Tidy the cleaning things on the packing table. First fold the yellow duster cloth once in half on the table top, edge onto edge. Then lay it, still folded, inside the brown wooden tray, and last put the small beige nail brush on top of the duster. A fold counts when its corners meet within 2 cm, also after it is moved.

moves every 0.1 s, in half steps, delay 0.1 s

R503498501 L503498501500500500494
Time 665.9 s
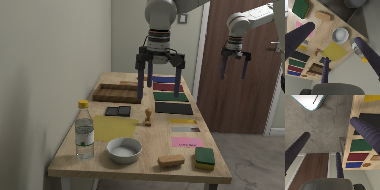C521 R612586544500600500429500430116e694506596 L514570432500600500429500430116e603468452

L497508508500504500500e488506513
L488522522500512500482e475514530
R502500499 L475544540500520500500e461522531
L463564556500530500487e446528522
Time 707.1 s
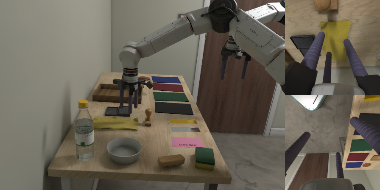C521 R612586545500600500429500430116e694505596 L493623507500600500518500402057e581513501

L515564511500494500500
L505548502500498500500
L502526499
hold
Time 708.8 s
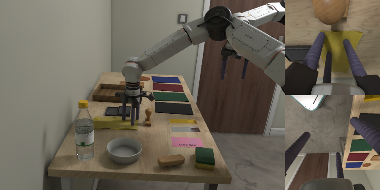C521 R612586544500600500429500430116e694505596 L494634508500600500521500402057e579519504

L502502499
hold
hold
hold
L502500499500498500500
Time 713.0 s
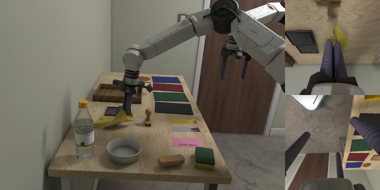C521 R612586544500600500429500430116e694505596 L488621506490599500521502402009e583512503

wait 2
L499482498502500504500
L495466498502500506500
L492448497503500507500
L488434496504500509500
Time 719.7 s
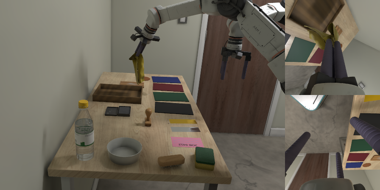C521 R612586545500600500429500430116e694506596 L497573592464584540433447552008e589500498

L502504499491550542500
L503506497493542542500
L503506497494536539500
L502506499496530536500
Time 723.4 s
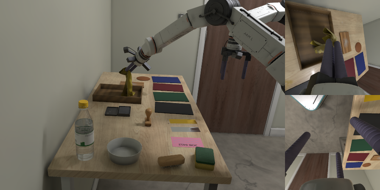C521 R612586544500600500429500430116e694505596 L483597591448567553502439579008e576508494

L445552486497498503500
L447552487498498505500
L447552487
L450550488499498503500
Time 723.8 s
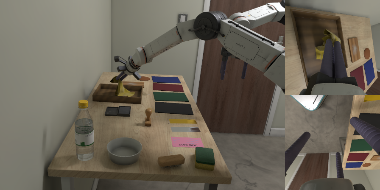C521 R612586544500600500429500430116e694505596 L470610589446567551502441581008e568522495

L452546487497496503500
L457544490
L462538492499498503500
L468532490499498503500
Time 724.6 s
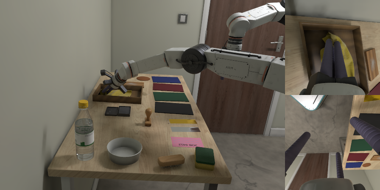C521 R612586544500600500429500430116e694505596 L452628586443567547502444582008e560554495

hold
hold
hold
hold
L507498497
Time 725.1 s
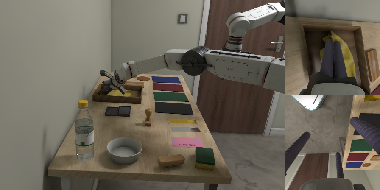C521 R612586544500600500429500430116e694505596 L451629585443567547502444583008e560555494

L509496496
hold
hold
hold
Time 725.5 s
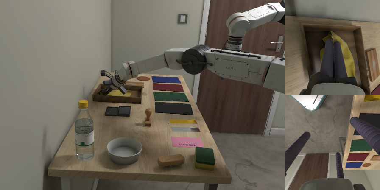C521 R612586544500600500429500430116e694505596 L452628585443567547502443582008e560553495

L505490496500500500514
L503484497501498502536
L503480497
L507482497
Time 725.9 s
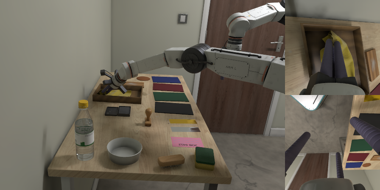C521 R612586544500600500429500430116e694505596 L452627585442567547501443582009e560552495

L510482494
L513482490
L524474484
L531466476
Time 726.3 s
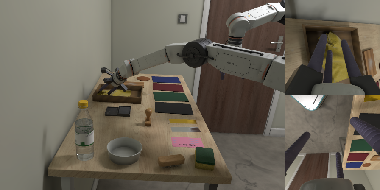C521 R612586544500600500429500430116e694505596 L453624584442566547501443582044e561541494

L528456480
L524454484
L529442486
L540428486499502498497
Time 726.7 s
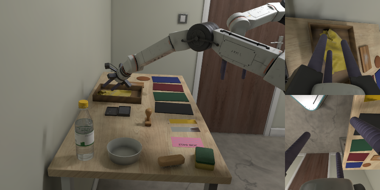C521 R612586544500600500429500430116e694505596 L459614580442566547502443582044e564525492

L554424500501502497500
L565434516502502495493e537444506
L569444530504502494500
L572448538506504493497
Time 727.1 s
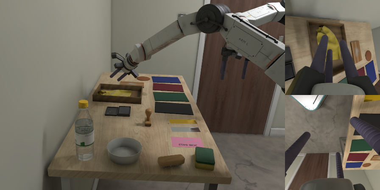C521 R612586544500600500429500430116e694505596 L471599581444567549501442581037e573509491

L572450539506504493500
L572450538505504496497
L574450537505504496500
L569452537506504493500
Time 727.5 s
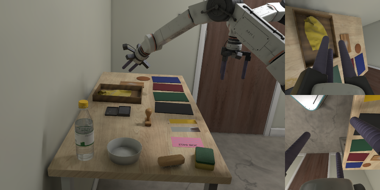C521 R612586544500600500429500430116e694505596 L485590588447567553501439579031e580502491

L555462529
L537476517503502497500
L519488509
hold
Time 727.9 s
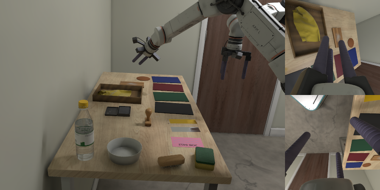C521 R612586545500600500429500430116e694505596 L497582595451567556501436577031e586496491

hold
hold
hold
hold
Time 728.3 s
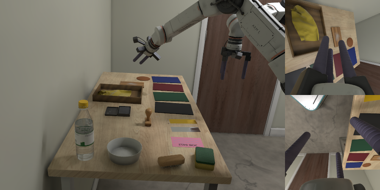C521 R612586545500600500429500430116e694505596 L497582595451567556501436577031e586496491

hold
L499498498
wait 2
L502496499
hold
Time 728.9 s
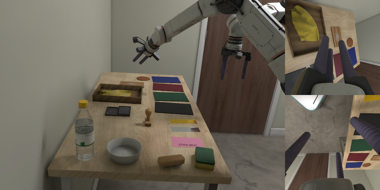C521 R612586545500600500429500430116e694505596 L497582595451567556501436577031e586496491

L502498499506490493514
L499498498517474478500
L498500494528460467500
L497506493533452460500
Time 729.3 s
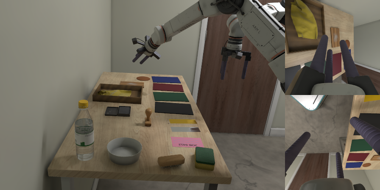C521 R612586545500600500429500430116e694505596 L496582595451567556483430570046e586496492

L494514492536446457500
L491522489539442454500
L488532487542438450500
L487542488546434449500e499532529
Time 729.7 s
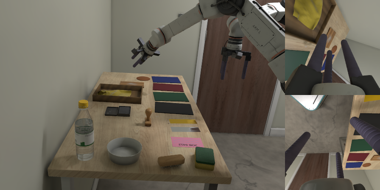C521 R612586545500600500429500430116e694505596 L494586593451568554436430531045e588498495

L486550486545430447500e500536532
L488558486547428446500e492540529
L486562486547428446500
L487568484546428449500
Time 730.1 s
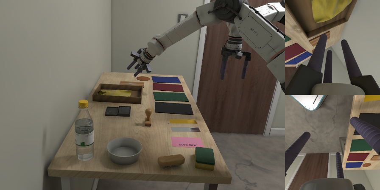C521 R612586545500600500429500430116e694505596 L491598591451570552413464467045e587504500

L487566484545430451500
L488564487543432452500
L488558487542436455500
L494550490540442460500
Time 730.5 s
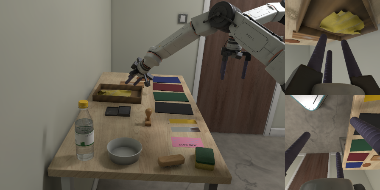C521 R612586545500600500429500430116e694505596 L487615588451572550445519419045e584515505

L496536491535448464500
L498522494530454468500
L500510496521466478500
L501502497511484489500
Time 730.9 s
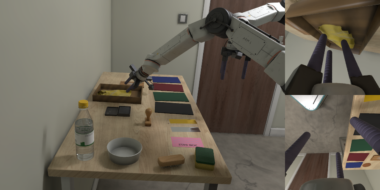C521 R612586544500600500429500430116e694505596 L486621587451572549480546413045e583519506

hold
hold
hold
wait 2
L503498497
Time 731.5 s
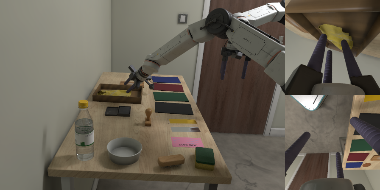C521 R612586545500600500429500430116e694505596 L486621587451572549485549414045e583519507

hold
L503498497
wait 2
L483502507492512501508
L467506516481524501518
L468510517478526500500
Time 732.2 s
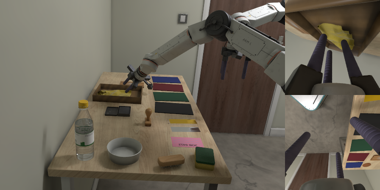C521 R612586544500600500429500430116e694505596 L484622588454574549479545413046e583522508

L472508516483522501500
L472504511486520502500
L475508508486518502504
L481520508487514501500
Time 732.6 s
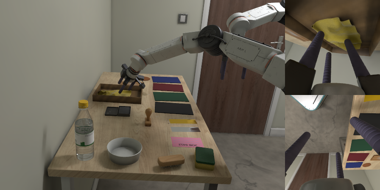C521 R612586545500600500429500430116e694505596 L477624592462581545464532412067e578537509

L489528505494510500500
L497528499
L500518496
L506506498501500502500
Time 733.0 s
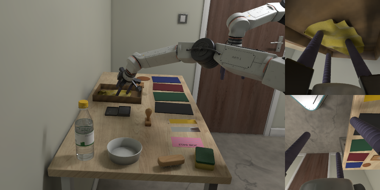C521 R612586545500600500429500430116e694505596 L474631593465583543459528413067e572550507

hold
hold
L503502497
hold
hold
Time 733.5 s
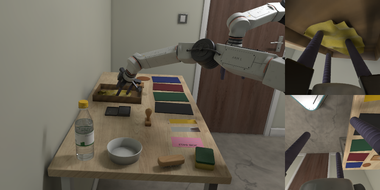C521 R612586544500600500429500430116e694505596 L474631593465583544459528413067e572550507

L507504497500500500491
L514508497500500500490
L516510498498500501490
L516508498498500501490
L517510499498500501490
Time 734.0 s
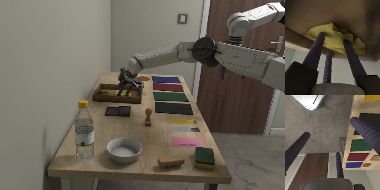C521 R612586544500600500429500430116e694505596 L476631594465583544459528413056e573549508

L514508498500500500490
L517510499499500498490
L512508497498498501490
L510508498498500501500
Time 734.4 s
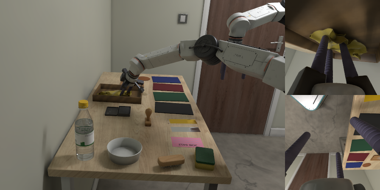C521 R612586544500600500429500430116e694505596 L478632594465583544459528413035e575547509

hold
hold
hold
L505500496
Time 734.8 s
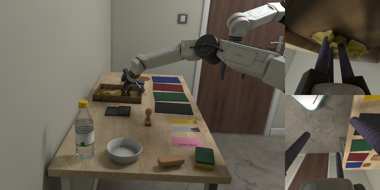C521 R612586544500600500429500430116e694505596 L479632594465583544459528413026e575546510

L504492494500500500505
L509476490
L515460483500498500511e516462508
L519450479503492497500e527452508
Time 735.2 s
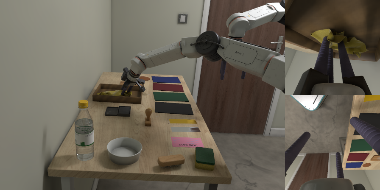C521 R612586545500600500429500430116e694505596 L480628593465583543459528413037e578539510

L519450479506484493509e525456507
L512464487511468489500e519478509
L507482495515454483508
L504490498517448482500
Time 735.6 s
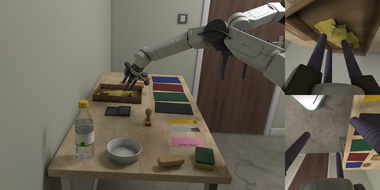C521 R612586544500600500429500430116e694505596 L483621590462583542478536409051e583531512

L504488500517448482509
L504488500518448482500
L504488498518448482506
L504490498517452482500
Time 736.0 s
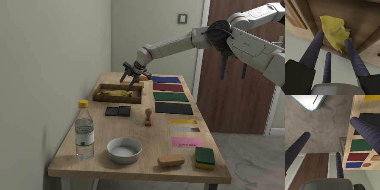C521 R612586545500600500429500430116e694505596 L483619590458583537520548415068e587532515

L504490498514458486500
L504494498507476491500
hold
hold
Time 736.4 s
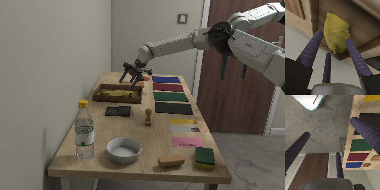C521 R612586545500600500429500430116e694505596 L484618591458584533544551426070e589534516

hold
L497506486501500502500
L493516477
L492526475
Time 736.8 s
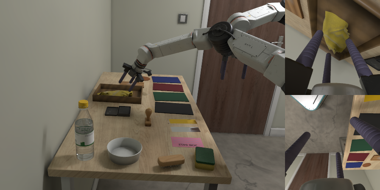C521 R612586545500600500429500430116e694505596 L483620588457584533544552426070e589534516

L494528481
L497530488
L500526496
L503514497e497524503
